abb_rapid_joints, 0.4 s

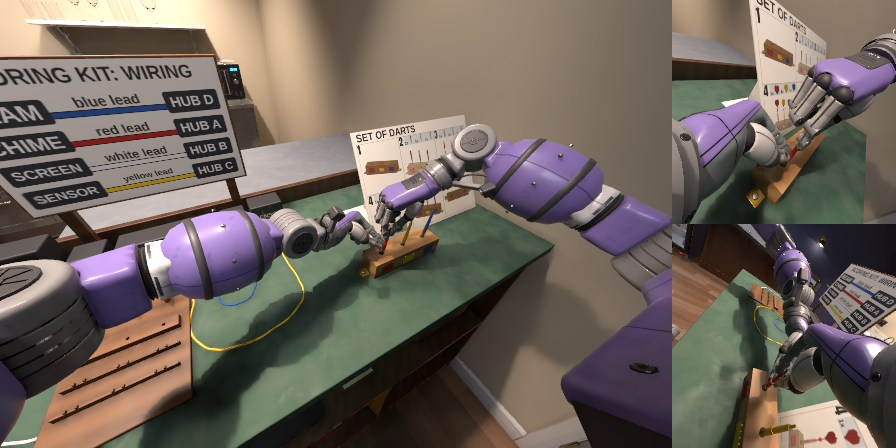R joints 68 72 -31 97 118 -75 -61, 465 -296 111, 8 17 -98, 24 95 19, 0, tips 10 39 124, 21 54 125, 7 44 71, -10 40 63. L joints 107 3 -98 78 84 -17 64, 477 -284 78, -41 -70 -58, -87 50 0, 0, tips 11 -42 124, 17 -49 125, 6 -44 67, -10 -41 60. Torso joints 416. Base. Head -24 38. Camera 171 -35 430, 72 -32 -62, -41 -91 0
T_ROB_R: MoveAbsJ [67.7,72.1,-31.2,97.0,117.7,-75.3,-61.3], vmax, fine, tool0;
T_ROB_R: g_MoveTo 0.0;
T_ROB_R: Set_thumb [10.1,39.3,123.8];
T_ROB_R: Set_index [21.1,54.1,125.0];
T_ROB_R: Set_middle [6.7,43.6,71.4];
T_ROB_R: Set_ring [-9.8,40.4,63.1];
T_ROB_L: MoveAbsJ [106.7,2.9,-98.2,77.7,84.1,-17.1,63.8], vmax, fine, tool0;
T_ROB_L: g_MoveTo 0.0;
T_ROB_L: Set_thumb [10.8,-41.8,123.9];
T_ROB_L: Set_index [17.2,-48.7,124.8];
T_ROB_L: Set_middle [6.3,-43.6,67.5];
T_ROB_L: Set_ring [-9.9,-41.2,60.3];
Set_torso [416.2];
Set_base [0.0,0.0,0.0];
Set_head [-24.3,38.1];

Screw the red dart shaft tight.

T_ROB_R: MoveAbsJ [67.5,72.3,-31.1,97.0,117.9,-75.3,-61.5], vmax, fine, tool0;
T_ROB_R: g_MoveTo 2.3;
T_ROB_R: Set_thumb [13.0,33.7,124.0];
T_ROB_R: Set_index [17.8,59.1,125.1];
T_ROB_R: Set_middle [6.8,43.6,70.6];
T_ROB_R: Set_ring [-9.9,39.8,62.7];
T_ROB_L: MoveAbsJ [106.6,2.5,-98.5,77.6,83.3,-17.0,64.6], vmax, fine, tool0;
T_ROB_L: Set_thumb [15.0,-45.6,122.8];
T_ROB_L: Set_index [17.9,-44.4,123.4];
T_ROB_L: Set_middle [6.3,-43.6,67.4];
T_ROB_L: Set_ring [-9.9,-41.2,60.2];
Set_base [0.0,-0.2,0.0];
Set_head [-24.2,38.1];
